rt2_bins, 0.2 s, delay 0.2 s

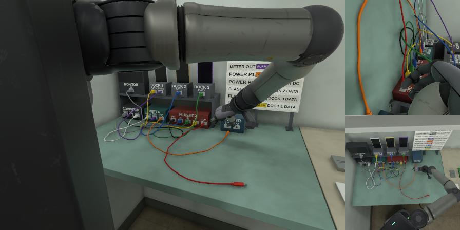R 409 -467 67, 50 -28 -82, 51 86 2, 15, tips 14 20 90, 14 59 92, 5 37 62, -8 34 55. Base. Camera -260 -170 362, 94 -13 -33, -16 -99 -5

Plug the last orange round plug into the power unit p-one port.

0 143 116 121 135 140 114 235 128 128 128 129 125 128 128 128 128 128 128 128 128 128 128
